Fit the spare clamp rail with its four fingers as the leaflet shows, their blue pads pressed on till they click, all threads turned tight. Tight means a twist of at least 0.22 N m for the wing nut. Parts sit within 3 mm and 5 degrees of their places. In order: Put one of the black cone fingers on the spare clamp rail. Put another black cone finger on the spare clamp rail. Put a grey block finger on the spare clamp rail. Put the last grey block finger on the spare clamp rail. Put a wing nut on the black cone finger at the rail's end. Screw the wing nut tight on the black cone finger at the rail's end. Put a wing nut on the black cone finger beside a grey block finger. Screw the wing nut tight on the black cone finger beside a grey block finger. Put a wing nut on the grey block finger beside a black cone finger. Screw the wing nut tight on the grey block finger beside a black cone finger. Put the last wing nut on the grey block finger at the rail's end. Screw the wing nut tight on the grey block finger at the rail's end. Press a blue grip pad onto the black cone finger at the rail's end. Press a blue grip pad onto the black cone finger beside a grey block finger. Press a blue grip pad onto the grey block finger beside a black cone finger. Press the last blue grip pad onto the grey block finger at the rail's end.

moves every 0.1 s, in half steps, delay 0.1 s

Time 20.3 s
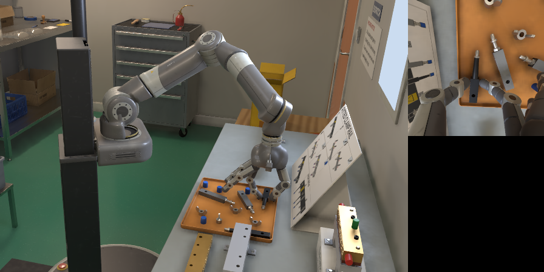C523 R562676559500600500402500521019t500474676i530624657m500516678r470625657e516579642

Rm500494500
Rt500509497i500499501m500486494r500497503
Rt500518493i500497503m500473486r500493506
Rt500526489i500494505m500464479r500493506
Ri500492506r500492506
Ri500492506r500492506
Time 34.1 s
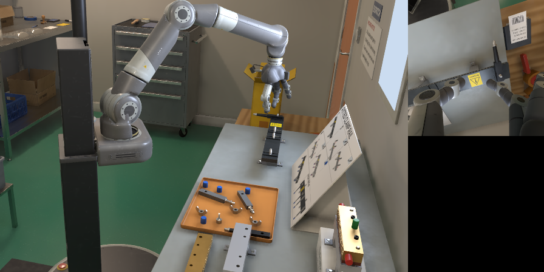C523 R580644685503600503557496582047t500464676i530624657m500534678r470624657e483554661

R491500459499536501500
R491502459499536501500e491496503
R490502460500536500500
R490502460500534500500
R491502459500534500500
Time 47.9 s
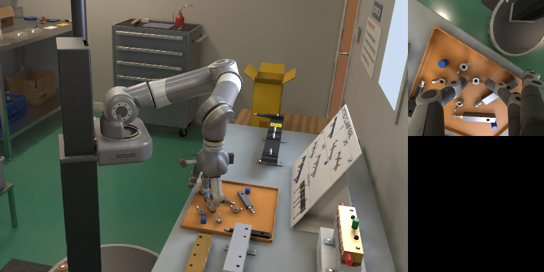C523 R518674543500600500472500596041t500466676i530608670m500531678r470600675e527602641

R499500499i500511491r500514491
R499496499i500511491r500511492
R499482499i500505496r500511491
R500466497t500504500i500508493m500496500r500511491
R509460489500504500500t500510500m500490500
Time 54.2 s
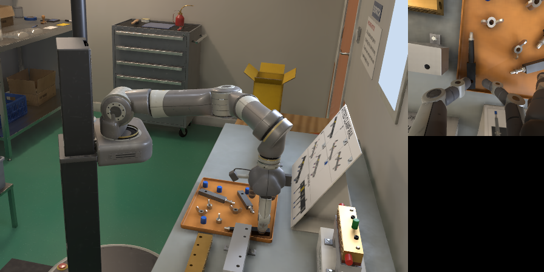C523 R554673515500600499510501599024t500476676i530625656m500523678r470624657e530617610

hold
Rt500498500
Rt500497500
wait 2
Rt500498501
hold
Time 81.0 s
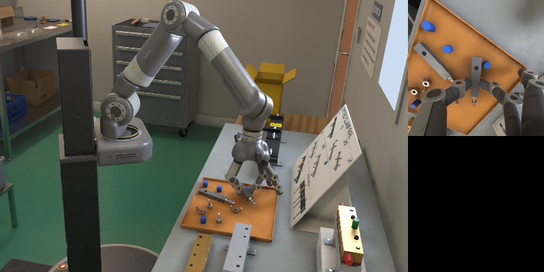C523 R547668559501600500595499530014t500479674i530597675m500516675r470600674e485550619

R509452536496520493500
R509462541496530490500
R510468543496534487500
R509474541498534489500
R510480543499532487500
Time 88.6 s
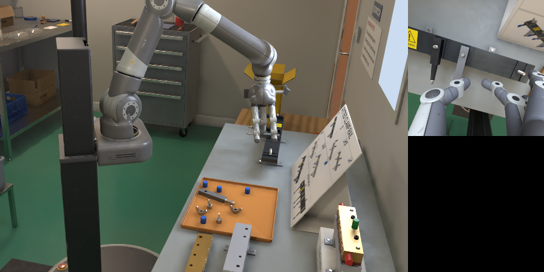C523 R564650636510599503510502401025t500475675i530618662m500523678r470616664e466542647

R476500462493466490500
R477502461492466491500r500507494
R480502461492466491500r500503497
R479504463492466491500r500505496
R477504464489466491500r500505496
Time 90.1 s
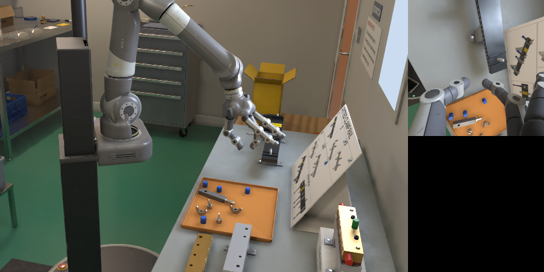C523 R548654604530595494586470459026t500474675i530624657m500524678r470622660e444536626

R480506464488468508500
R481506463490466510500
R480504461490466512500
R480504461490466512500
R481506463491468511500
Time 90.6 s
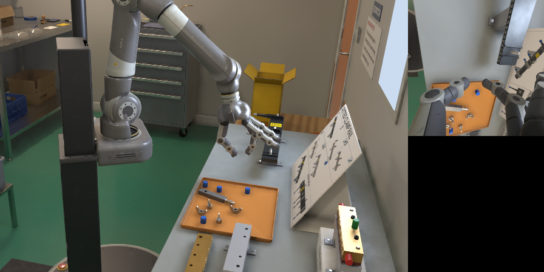C523 R542655594524597492597476493026t500474675i530624657m500524678r470622660e447536627

R480506461494468511500
R479504463495466513500
R480504464495466513500
R481504463495466513500
R480506461498466513500
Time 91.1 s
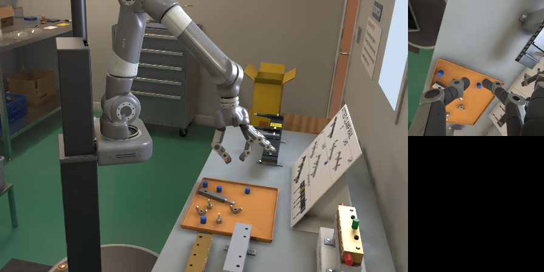C523 R537657584515599493596487526026t500474675i530624657m500524678r470622660e453537629

R480506461498464513500
R481506463500464511500
R481506463501466510500e535510503
R480506461501466510500e534510501
R480506461500464508500e530508494
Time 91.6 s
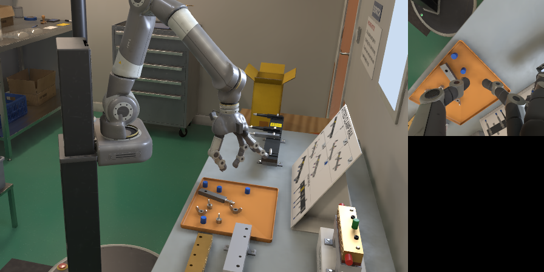C523 R532659573506600497582497557026t500474675i530624657m500524678r470622660e462540629

R479506460501464507500
R476506457503464506500
R477508455503464506500
R476510457501472504500
R479512460501482501500
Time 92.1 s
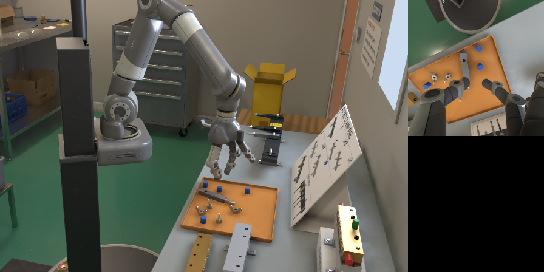C523 R526661562500600500558500581026t500474675i530624657m500524678r470622660e469542624

R484516474500490500500
R491518487
R497514497
hold
hold
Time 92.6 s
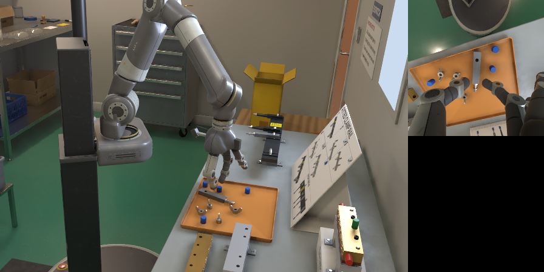C523 R524664557500600500553500585026t500474675i530624657m500524678r470622660e472543623

R497500500
hold
hold
hold
R497512500
R497526500
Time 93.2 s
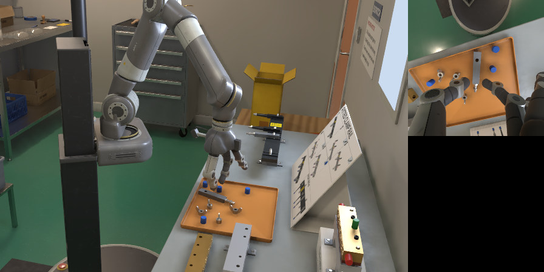C523 R524665557500600500553500585026t500474675i530624657m500524678r470622660e472543622

R497534500
R497536500
R497532500
R497528500
R499520499
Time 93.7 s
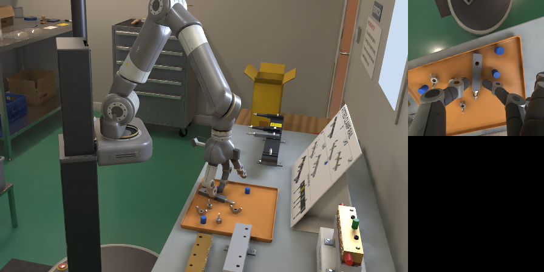C523 R524674557500600500553500585026t500474675i530624657m500524678r470622660e478546621

R500512500
hold
hold
Rt500504500m500496500r500503497
hold
hold
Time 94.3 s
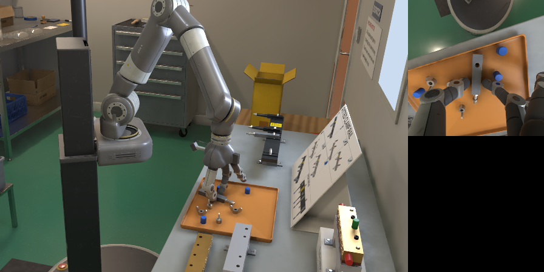C523 R524676557500600500553500585025t500475676i530624657m500523678r470621660e479546621

R497504500t500504500m500495500
Rt500504500
Rt500504500m500495500
Rt500505500m500494500
Rt500505500
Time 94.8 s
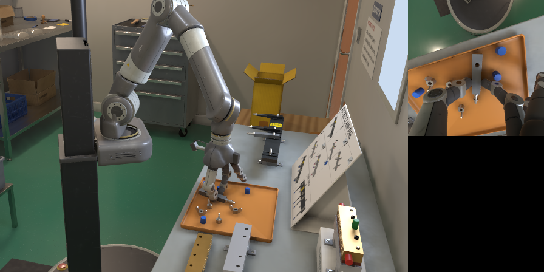C523 R524676557500600500553500585019t500479676i530624657m500521679r470621660e478546621

Rt500499500m500497499
Rt500508497i500498502m500484494r500502498
Rt500517492i500494505m500471486r500498501
Rt500524488i500493506m500462479r500495504
Ri500492506m500463481r500494505
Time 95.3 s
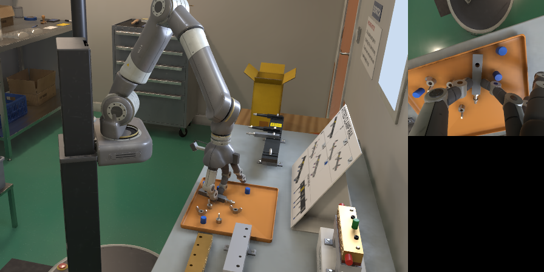C523 R524676557500600500553500585014t500482675i530619662m500519677r470615665e478546621

Ri500492506r500495504
Ri500492506r500496503
Ri500492505
Ri500492505r500497502
R499492501i500493505
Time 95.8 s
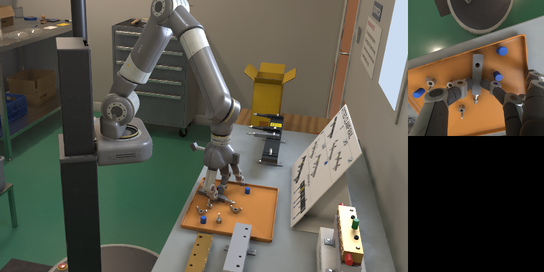C523 R524676557500600500553500585013t500482675i530608670m500519677r470609670e478546621

R499474501i500492505
R503460503499504499500i500496502m500463481
R509458513499514496500i500501499r500499500e475488520
R513466520499526496500i500500499
R513474520499532496500i500497501r500498501
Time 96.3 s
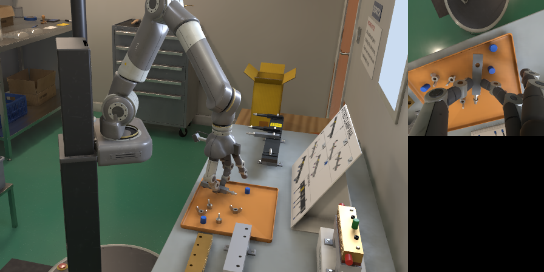C523 R526667560502600499562500579013t500482675i530603673m500519677r470606671e472543625

R511480517497534494500i500496502r500495503
R511484517497536494500i500495502r500494503
R512486519497536494500
R512486519499534493500i500496502r500497502
R512488519500534492500r500496502
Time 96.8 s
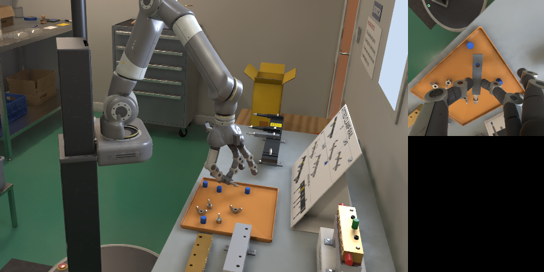C523 R530663565507600495585497553013t500482675i530596676m500519677r470601674e467541629

R512488519500534492500
R513488520502534493500r500499500
R512490522502534493500r500499500
R512490519500534492500
R512490519502534490500r500497501e487496512
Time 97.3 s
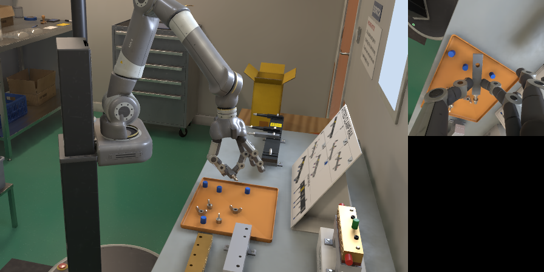C523 R534660570512599492597490522013t500482675i530595677m500519677r470597676e461539631

R512490519503534492500
R513490520503534492500
R512490519506534492500
R512490519506534492500
R513490520504534493500
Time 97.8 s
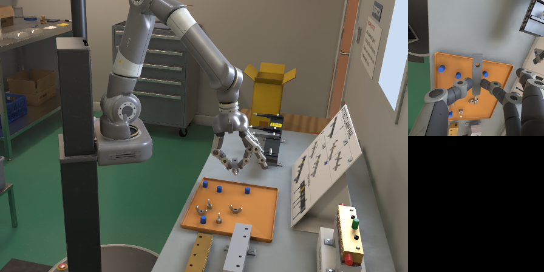C523 R538657576517598491598482489013t500482675i530595677m500519677r470595676e458538633

R513490520506534495500
R512490519509534497500
R514492517510534499500
R516492520510534499500
R513490520508534500500
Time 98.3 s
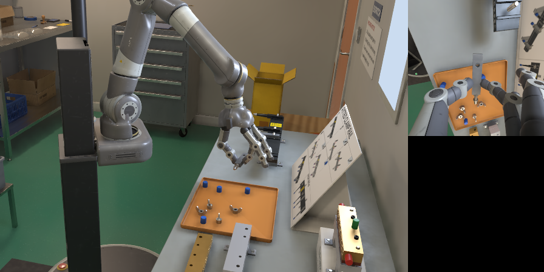C523 R542655581517598493588482456013t500482675i530595677m500519677r470595676e460539637

R513490520508534500500
R515492519510534502500
R515492519508534503500e533514535
R515492519507534504500e531516536
R513492520507534504500
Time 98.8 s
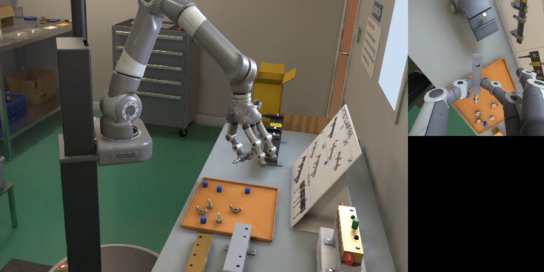C523 R547652587512599495568488428013t500482675i530595677m500519677r470595676e467542645

R514490517507536504500
R515492519507534504500
R515492522507534504500
R515492519506534503500
R514492517504534504500
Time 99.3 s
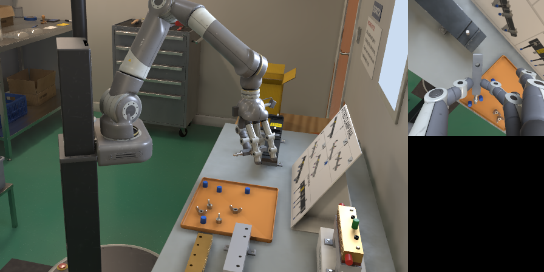C523 R551650593506600498540495409013t500482675i530595677m500519677r470595676e474547652

R513492520504534504500
R513492520504536504500
R515492519504536504500
R515492519503534503500
R515492519501534504500
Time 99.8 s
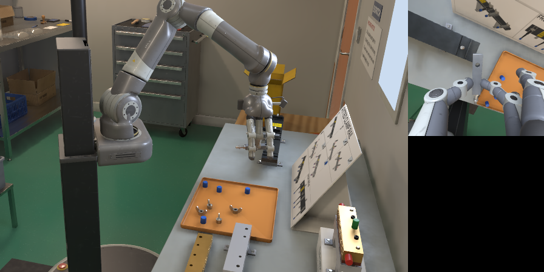C523 R556648598502600500507499400013t500482675i530595677m500519677r470595676e481552659

R515490522501536504500
R516492523501532501500e520526530
R518494525501526499500e515522527
R513500520500516500500e511514517
R507510510500508500500
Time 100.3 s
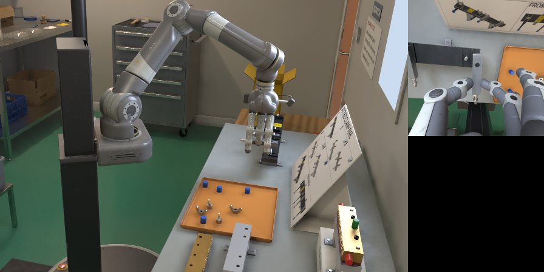C523 R560647605500600500480500402013t500482675i530595677m500519677r470595676e485558666

R501512501
R499508499
hold
R497500500
R497500500
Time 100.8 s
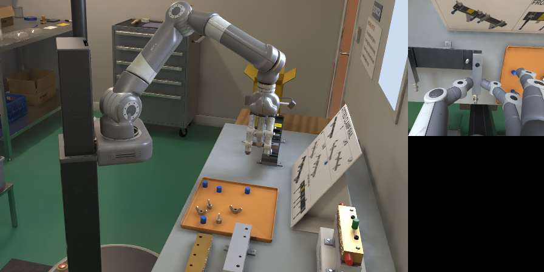C523 R561649605500600500479500402013t500482675i530595677m500519677r470595676e486559667

hold
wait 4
R500502511499500499500
R501504524497502500500
R501506527497502500500
R499508523497502500500
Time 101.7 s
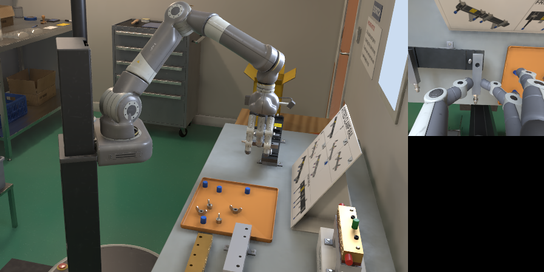C523 R561649609500600499478499402013t500482675i530595677m500519677r470595676e485560670

R498508513
R500508508499500499500
R498508504
R499506501
R499508501
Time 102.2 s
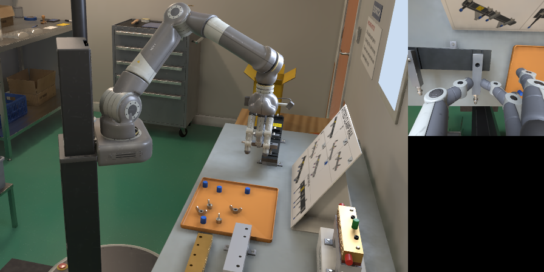C523 R561652612500600497478497403013t500482675i530595677m500519677r470595676e484561672

R499514499
R499518499
R497518500
R497516500
R497512500
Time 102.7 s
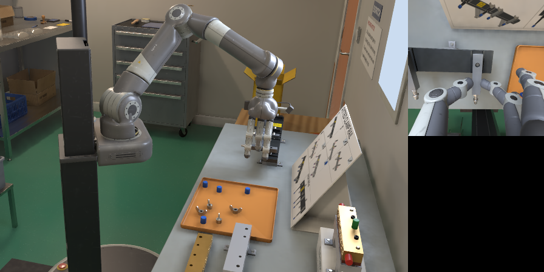C523 R561656612500600497478498403013t500482675i530595677m500519677r470595676e486562673

R499506499
hold
hold
hold
R497502500t500512496m500480492
R497504500t500501500m500499500
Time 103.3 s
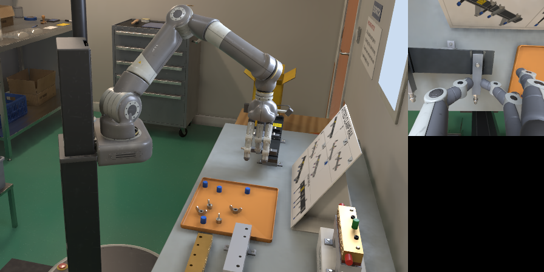C523 R561658612500600497478498403013t500482675i530595677m500519678r470595676e486563673

Rt500498500m500501500
Rt500498500m500502500
Rt500497499m500503499
hold
Rt500498500
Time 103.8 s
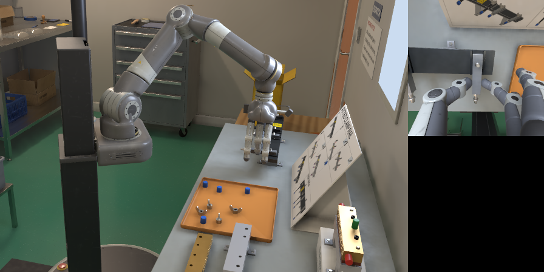C523 R561658612500600497478498403020t500479675i530595677m500522678r470595676e486563673

Rt500497500i500513493m500501500r500514493
R499496499t500497501i500517491r500520489
R497480497t500497501i500517490r500519488
R495464494t500493501i500515490m500505501r500515489
R484464480500498500500t500488501i500511491m500510501r500511491
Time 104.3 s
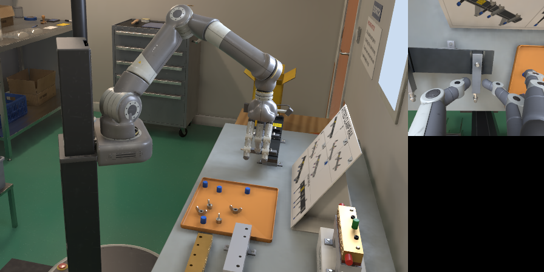C523 R561655611501600497478497403025t500475675i530612667m500524677r470614665e485561672

R474474461500496497500i500510492r500508494
R458486438499490493500t500493500m500506500r500505496
R447494423499484490500i500504497
R441502413500482489500e472462452
R439510409499482487500m500501500r500502498
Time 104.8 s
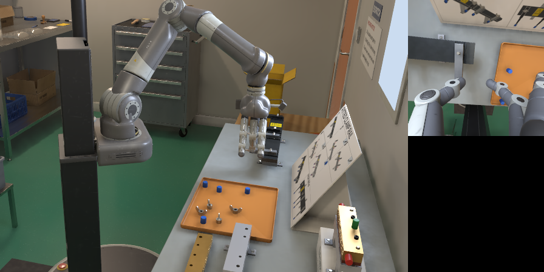C523 R551651596507600497487498401046t500464676i530624658m500533678r470623659e478552662

R438514410499482487500i500501499
R438514410500482486500
R438516407500482486500i500502498
R439518409500482489500e481480424
R442516415500482489500e505496444
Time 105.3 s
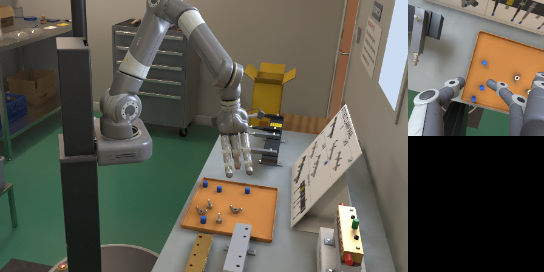C523 R535655571520598501505500400047t500464676i530623659m500534678r470622659e470543641

R445516418500482489500e528508457
R445516418500484489500e547516456
R446518419500484489500e557524452
R454518433500488492500e536518447
R465514451502494496500
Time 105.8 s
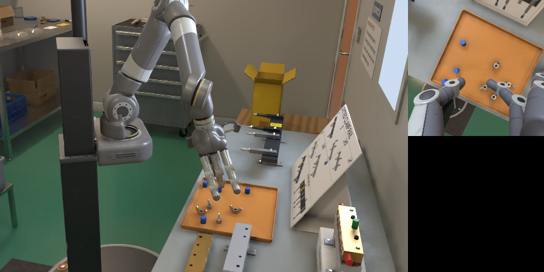C523 R521660548530595506521500402047t500464676i530623659m500534678r470622659e481547627

R478514471500498497500
R491520487
R497516497
hold
hold
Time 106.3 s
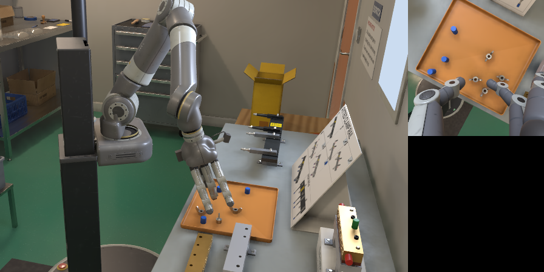C523 R517664543531595507523500403047t500464676i530623659m500534678r470622659e483548622

R500500500
hold
hold
R497500500
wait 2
R499512501500498500500
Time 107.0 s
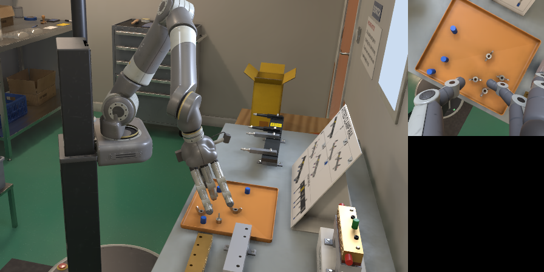C523 R517664543531595507523500403047t500464676i530623659m500534678r470622659e483548622

R499524501
R500532500500498500500
R497534500
R497532500
R499526501
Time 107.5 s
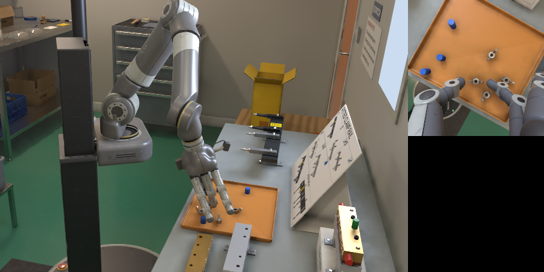C523 R518672543531595508524500403047t500464676i530623659m500534678r470622659e487551619

R499520501
R499512499
hold
hold
R499500501
hold
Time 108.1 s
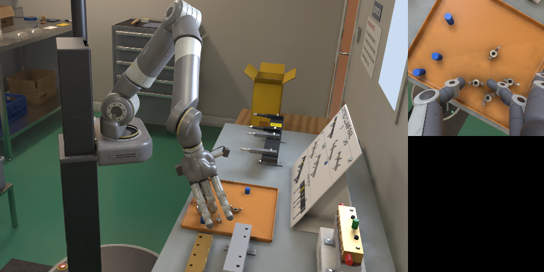C523 R518675543531595508524500403047t500464676i530623659m500534678r470622659e489552618

Rt500504500i500502498m500496500r500502498
Rt500505500m500495500
Rt500505500m500495500
Rt500505500m500495500r500503497
Rt500505500m500495500
